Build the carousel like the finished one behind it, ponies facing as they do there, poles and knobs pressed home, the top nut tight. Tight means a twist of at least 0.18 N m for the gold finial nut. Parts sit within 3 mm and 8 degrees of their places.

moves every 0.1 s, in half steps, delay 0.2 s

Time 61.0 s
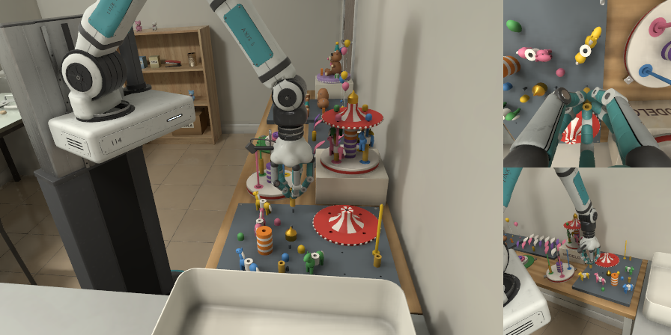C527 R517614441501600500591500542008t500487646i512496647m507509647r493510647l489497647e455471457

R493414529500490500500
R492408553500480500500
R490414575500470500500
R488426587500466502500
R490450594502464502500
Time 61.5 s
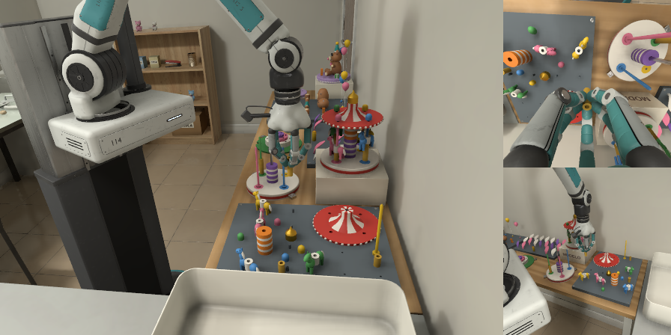C527 R516592452501600499584499554008t500487646i512496647m507509647r493509647l489497647e441461464

R490472592502464500500
R491488569502472500500
R491494543502482500500
R495498519
R497498506500498500500
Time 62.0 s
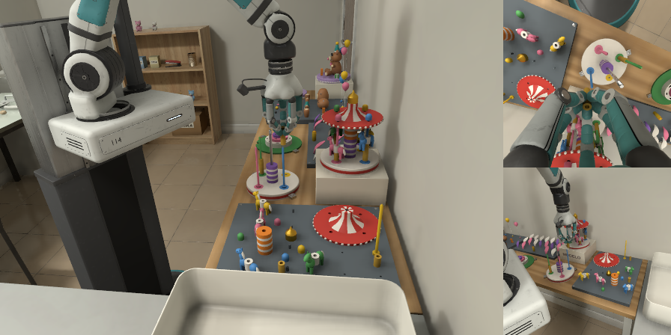C527 R514585472500600500567500575008t500487646i512496647m507509647r493509647l489497647e435458471

Rm492490493l513502493
hold
R498500500
R498508500502500500500
R498516500
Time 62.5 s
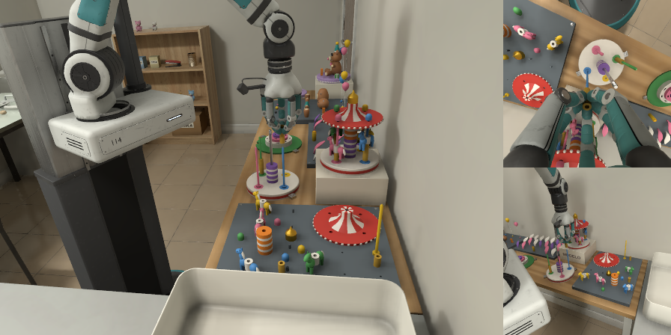C527 R514585473500600500566500575008t500487646i512496647m507509647r493509647l489496647e435458471

R498518500502500498500
R498516500
R498514498
R498512500
hold
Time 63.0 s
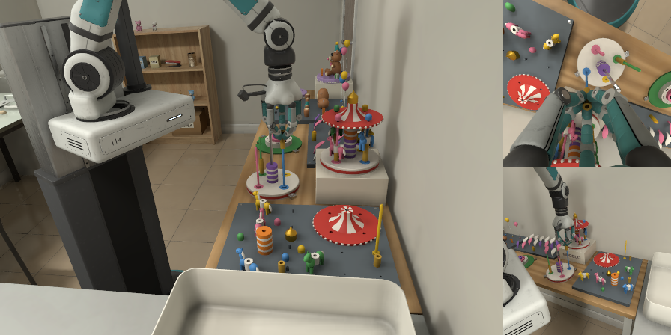C527 R514590473501600501566499575008t500487646i512496647m507509647r493509647l489496647e438459471

hold
hold
R496512499
R496530499
R498552500
R498568500
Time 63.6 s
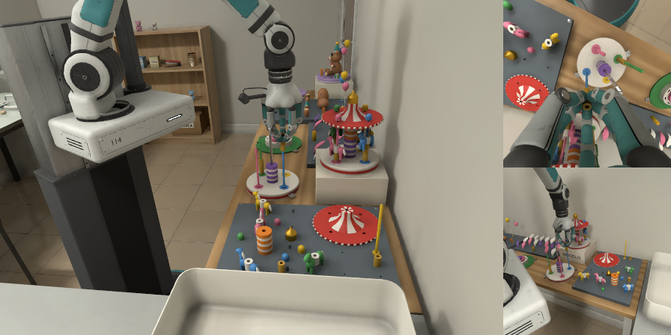C527 R514593473501600501566499575008t500487646i512496647m507509647r493509647l489496647e440460471

R498576500
R496576499
R496568499m493490493r507490493l513504493
R496556499t500506497i490504494m495492495r505492495l510503495
R498538500t500502499i497501498m498497498r502497498l503501498
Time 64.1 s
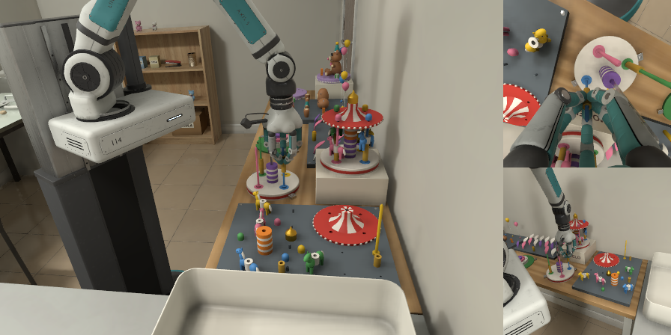C527 R514612473500600501566499575008t500487646i512496647m507509647r493509647l489496647e453468471

R498522500t500499500i501500500m500501500r500501500l500499500
R498508500l499500500
Rt500499500i501500500m500501500r500501500l499500500
Rt500499500m500501500r499501500
Rt500497499i503499499m502502499r498502499l497499499
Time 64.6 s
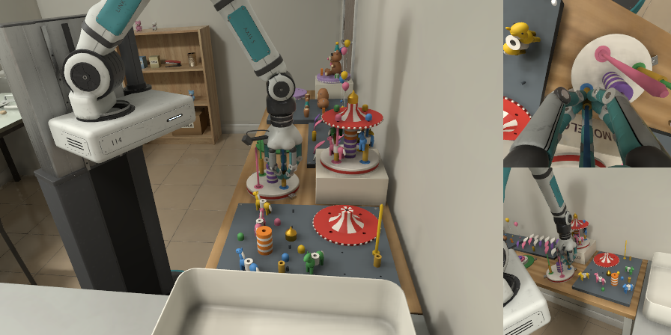C527 R514619473501600501566499575012t500485647i514495647m508511647r492511647l487496647e457471471

Rt500496499i505499499m503504499r497503499l496498499
Rt500497500i504499500m502503500r498503500
R498496500m502503500l497499500
R498482500i500500501
R498460500m501501500
R496426499
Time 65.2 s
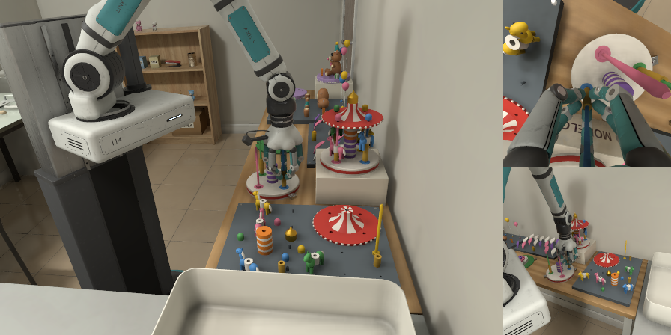C527 R514619473501600501566499575019t500481646i518494646m510514646r490514646l483494646e457472471

R497398495500504500500
R499384482500514502500
R504386460500526502500
R509414429500548500500
R511448401500568500500t500498500i502500499m501501500r499502500l498499500
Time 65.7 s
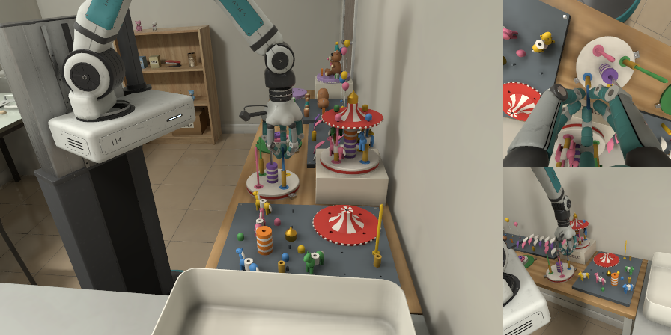C527 R514596470500600501571499570020t500481647i517494647m511515646r490514647l483494646e440460470

R514484387500578502500t500495500i505499499m503504500r496505500l495498500
R516508385500582502500t500492500i508497500m505507500r495508500l492497500
R514524385500582500500t500492500i509497500m505507500r495507500l492497500
R514530385498582500500r496505500
R512538384498580500500
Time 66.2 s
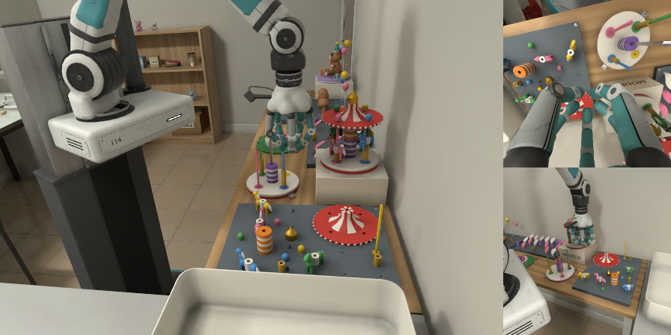C527 R518588444500600501599500513032t500476647i522493646m514519646r486519647l478492646e442462460

R514544385498580500500
R514548387498580500500
R513552389498580500500
R511554392498576500500
R509550400498570500500
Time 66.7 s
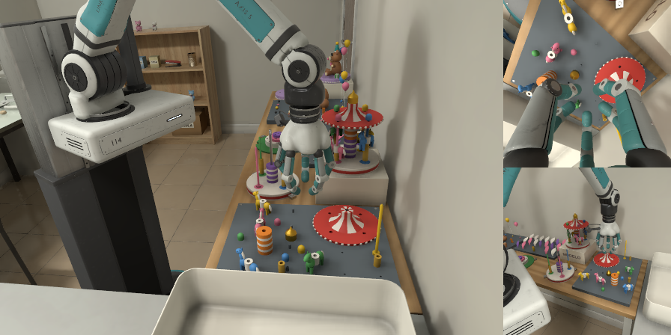C527 R522600413500600500581500442040t500472647i527491646m517523646r483523647l473491646e453473444

R507536426498552498500
R505522454498534498500
R501508480498516498500
hold
hold
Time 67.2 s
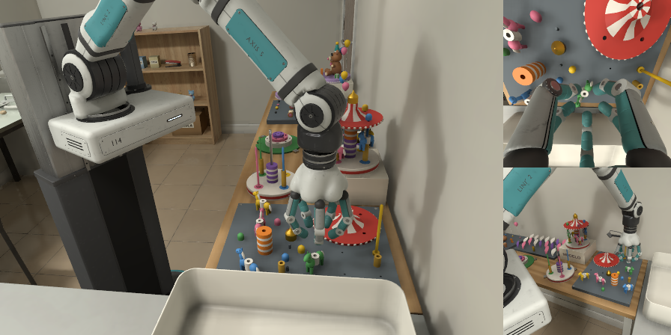C527 R525611393500600500544500410040t500472647i527491646m517523646r483523647l473491646e458483435

hold
R500508502
R500520502
R500538500
R498550500500500500500
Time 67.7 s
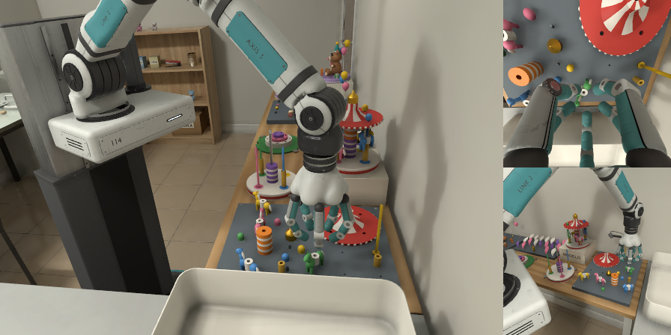C527 R525611393500600500544499410040t500472647i527491646m517523646r483523647l473491646e458483435

R496548499
R498534500t500502500i499500500m499499500r501499500l501501500
R498520500500500500500t500505500i496501500m497497500r503496500l504502500
R498514500
R498506500t500505500i496501500m497496500r503496500l504501500
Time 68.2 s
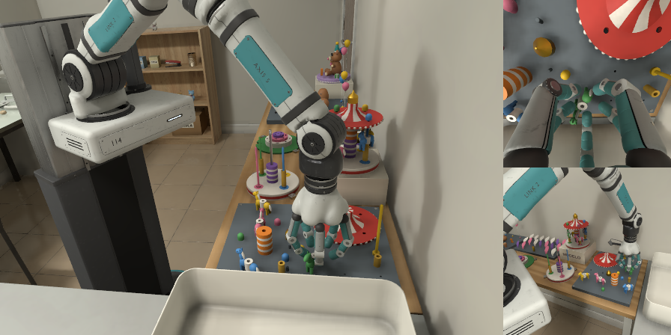C527 R525622393500600500544500410040t500472647i527491646m517523646r483523647l473491646e462489432

Rt500505500i496501500m498496500r503496500l504501500
Rt500505500i496501500m498496500r503496500l504501500
R496500499t500505500i496502500m497496500r503495500l505502500
Rt500505500i500501500m497496500r500500499l500501500
Rt500505500i501500500m497496500r499500499
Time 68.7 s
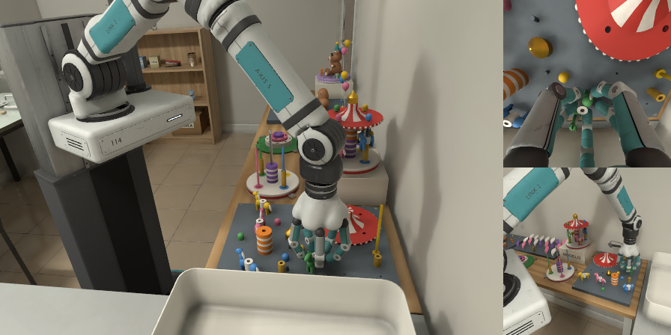C527 R525624393500600500544500410026t500481647i522492647m513517646r487518647l478492647e463491432

Rt500505500m497496500
R498500500t500500499m497496500
Rt500501499i498500499m499499499r500498499l502501499
Rt500505497i493502497m497495496r504494497l507503497
R498496500t500508496i490503495m495493494r506491495l511504495
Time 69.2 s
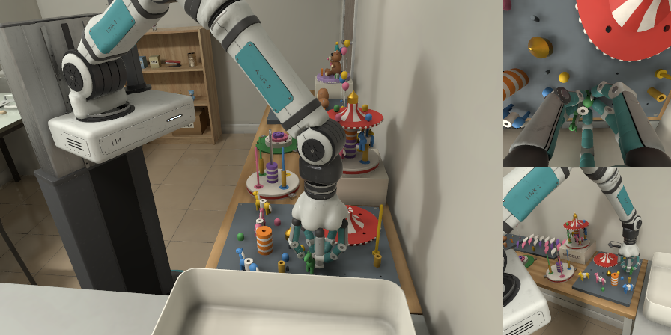C527 R525625393500600500544500410021t500484647i523493647m509513647r487519647l478492647e463491432

R498482500l510504496
R495464505500496500500t500507497m495493496l508503496
R489438529500476500500r504492496
R482420554500452500500l508504496
R477410573500436500500
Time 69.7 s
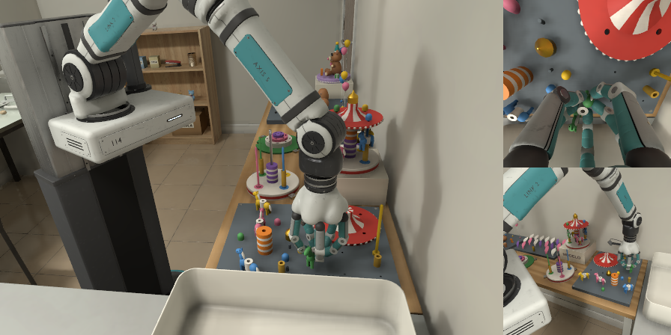C527 R525618395500600500550500414018t500486646i521493646m509513646r488518646l480493646e460486434

R473412583502428500500
R470412586502426502500
R470412586500424502500i492502497m496492495
R470416588500422502500
R470420590502420502500
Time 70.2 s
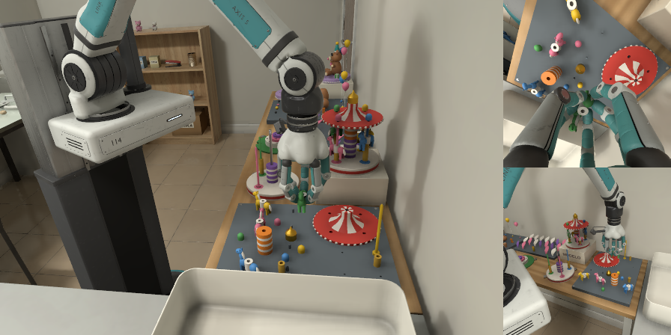C527 R518595417500600499592500461018t500486646i521493646m509513646r488518646l480493646e446467450

R471430593502420502500
R471440593502420500500
R469452592502420500500
R470460590502420502500
R470472590500420502500
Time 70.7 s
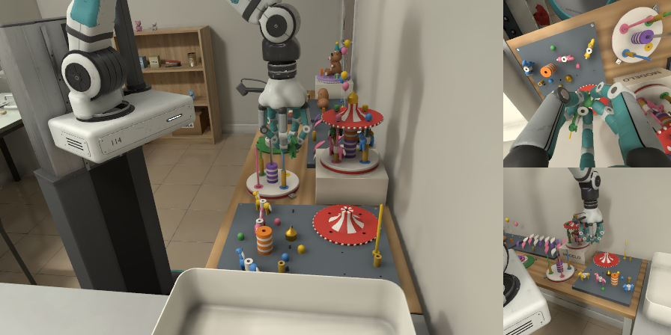C527 R511577441500600499594500534018t500486646i521493646m509513646r488518646l480493646e430456463

R470484590502420500500i492503496l507505496
R469496592502420500500
R470504590502422502500
R470512590500422502500
R472518591502420500500
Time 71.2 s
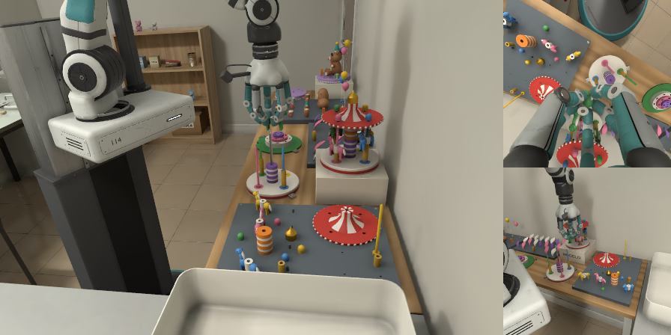C527 R503574466500600499547501588018t500486646i521493646m509513646r488518646l480493646e420453470

R470524590502420500500
R470534586502424500500
R477556571502438500500
R484572552502454500500
R490564527502476500500
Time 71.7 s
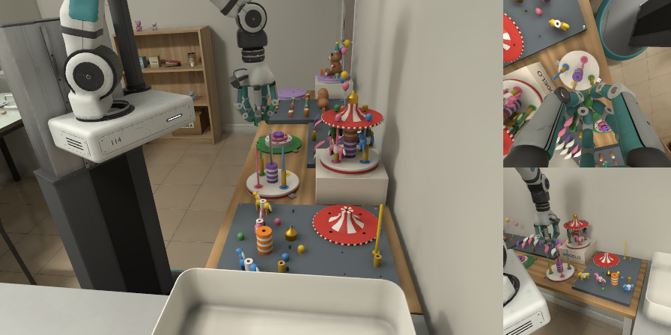C527 R497583489500600499480501598018t500486646i521493646m509513646r488518646l480493646e422453475

R495544507m496491495r503491496
R496522497
hold
hold
hold
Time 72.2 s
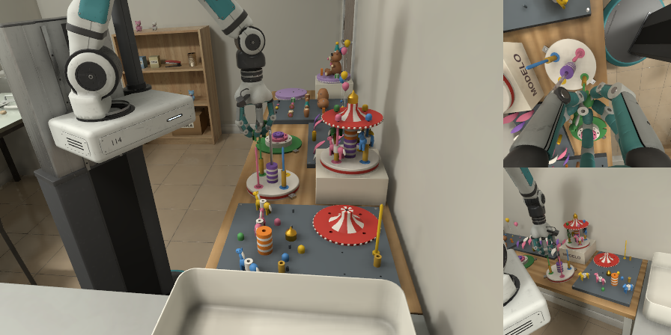C527 R496594492499600500470500595018t500486646i521493646m509513646r488518646l480493646e429456477

R502504500498500502500
R504508501496500501500i493504496
R502512500496500501500
R498512500
R498510500
R498508500
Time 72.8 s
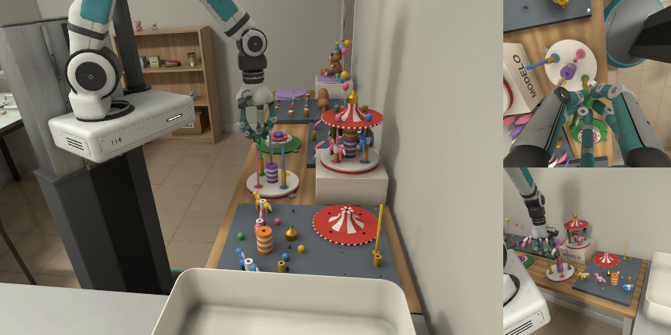C527 R496596493498600497470502595018t500486646i521494646m509513646r488518646l480493646e432457479

hold
hold
hold
R498510500
R498524500
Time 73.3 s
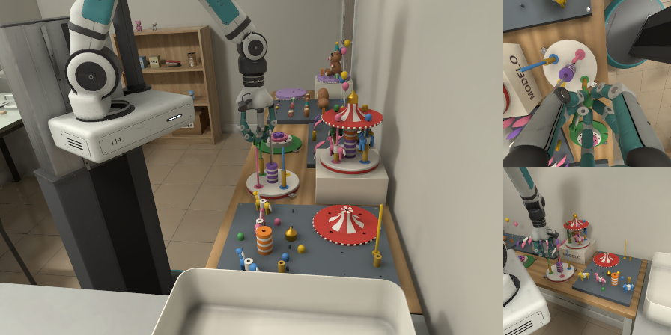C527 R496598493498600497470502595018t500486646i521494646m509513646r488518646l480493646e433457479

R498544500
R498558500
R498556498
R498544498t500505497i494502497m497493496r502493497l505504497
R498530500t500502499i498501499m499498499r501498499l502501499
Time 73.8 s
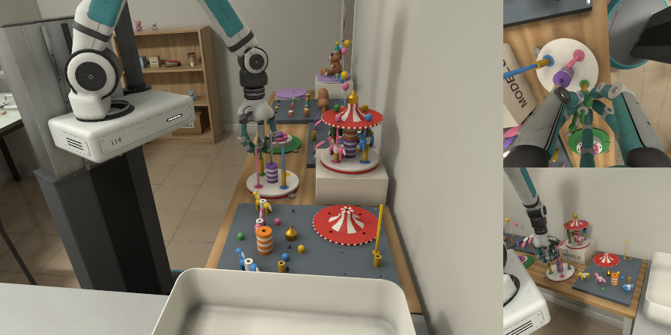C527 R496610493498600497470502595018t500486646i521494646m509513646r488518646l480493646e442462481

R498518500t500499500i501500500m500501500r500501500l499500500
hold
R498502500t500499500i501500500m501501500r499501500l499500500
Rt500499500l499500500
R498500500t500497500i503499500m502502500r497502500l496499500
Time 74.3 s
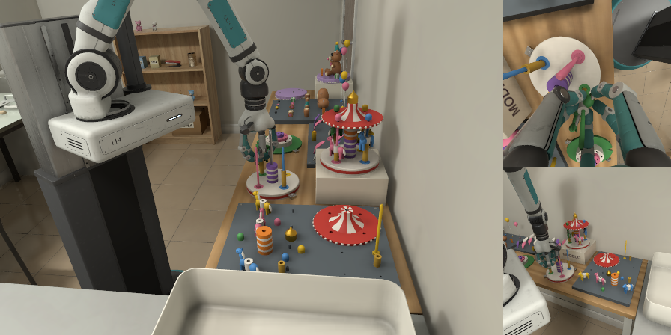C527 R496614493498600497470502595021t500485647i523493646m510514646r488519646l479492646e446464482

Rt500491500i507498500m505506500r495505500l492498500
Rt500489500i510496500m506507500r494506500l490498500
Ri507497500l493499500
Ri502499501l498500501
R498486500r500500501
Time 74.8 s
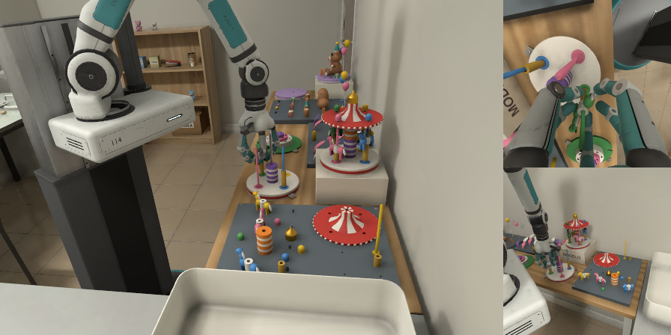C527 R496614493498600497470502595038t500474647i531490646m515520646r482525646l471490646e446464482

R498468500i497501500m500501500r501499500l502501500
R498438500i497501500r502498500l503501500
R498408498i497501500r502497500
R498388498i497501500
R497382493i497501500
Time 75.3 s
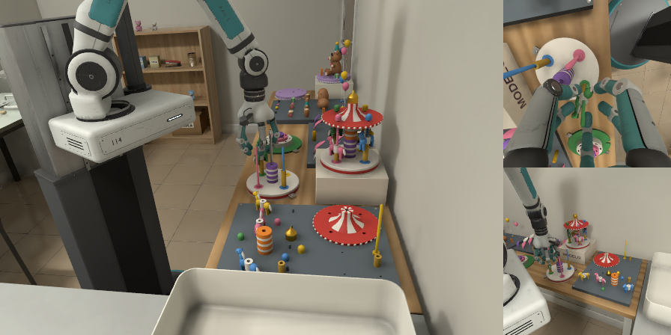C527 R496602493499600497470502595040t500473647i529491647m516522646r483524646l473491647e436459480

R497400465500506500500
R499428427500514500500t500499500i500500499m501501500r499500500
R502470397500518500500t500498500i502499500m502502500r499501500l499499500
R502504383500520500500
R503524379500522500500m501501500
